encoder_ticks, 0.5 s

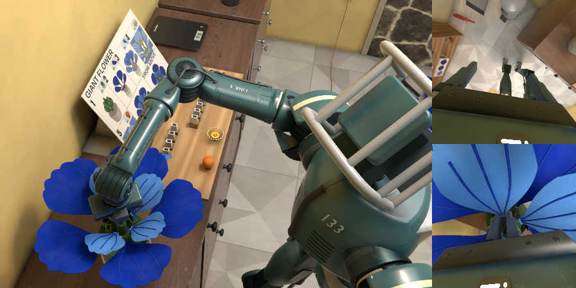R joints 101 29 -104 86 90 -92 135, 521 -179 220, 4 -24 -97, -98 -19 0, 11. L joints 105 56 -90 113 -78 98 -122, 407 235 298, 0 0 -100, 0 -100 0, 110. Torso joints 438. Base. Camera 466 447 1242, -17 -61 -78, -98 21 5
3193,2378,866,3026,3072,999,3583,11,3240,2688,1022,3337,1164,3160,659,110,438,0,0,2048

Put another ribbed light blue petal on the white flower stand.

3183,2377,863,3027,3064,1008,3587,26,3240,2688,1022,3337,1164,3160,659,110,438,0,0,2048
